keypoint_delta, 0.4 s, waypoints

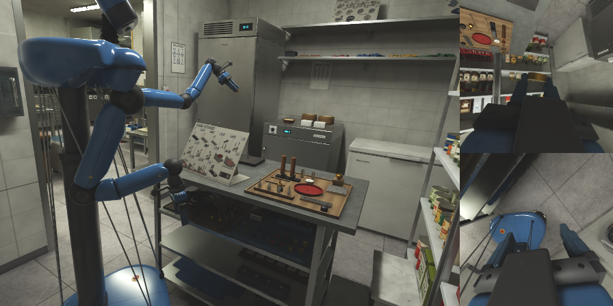R -174 555 992, 14 99 6, 44 -1 -90, 94. L 41 42 1747, 75 66 -6, 26 -20 95, 35. Base. Camera 1383, 1 26 96, 100 -5 0

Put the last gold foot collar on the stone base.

L417614563491501498519483561 B500500500
